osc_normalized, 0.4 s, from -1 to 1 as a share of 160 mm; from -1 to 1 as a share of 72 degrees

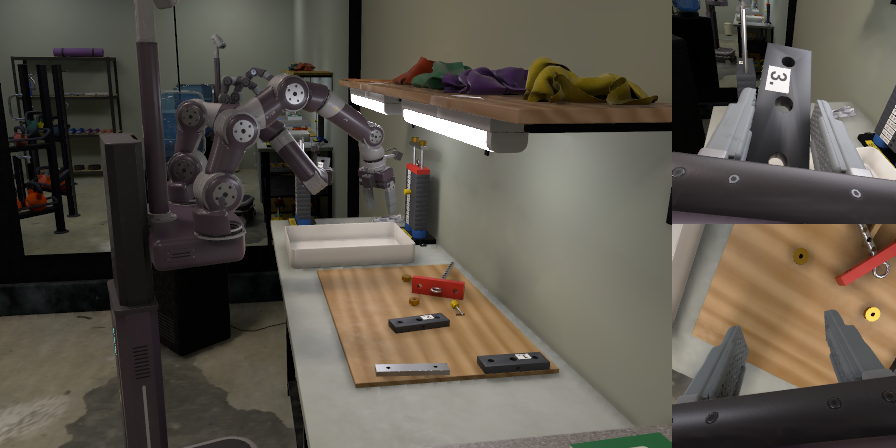R 553 -141 259, 23 9 -97, 37 -93 1, 70. L 518 228 308, 47 88 -3, 88 -47 -10, 50. Base. Camera -273 -1617 662, 40 88 -26, 91 -42 0

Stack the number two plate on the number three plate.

[-0.051, -0.647, -0.310, -0.017, 0.066, -0.139, -0.49, -0.023, 0.645, 0.234, -0.163, 0.098, 0.140, 0.16, 0.000, 0.000, 0.000]
